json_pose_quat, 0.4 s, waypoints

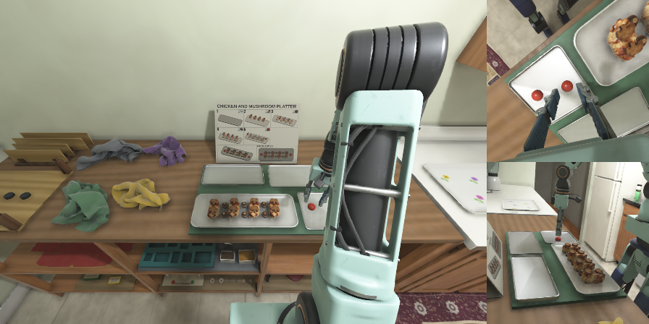R 453 -140 952, -1 0 -100, 34 94 0, 43. Base. Camera 4 135 1568, 73 0 -68, 1 -100 0
{"arm": {"position": [0.453, -0.140, 0.952], "rotation": [0.003, -0.171, -0.985, -0.001], "gripper": 0.043}, "base": [0.000, 0.000, 0.000]}

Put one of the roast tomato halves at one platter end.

{"arm": {"position": [0.451, -0.141, 0.919], "rotation": [0.000, -0.171, -0.985, 0.001]}}
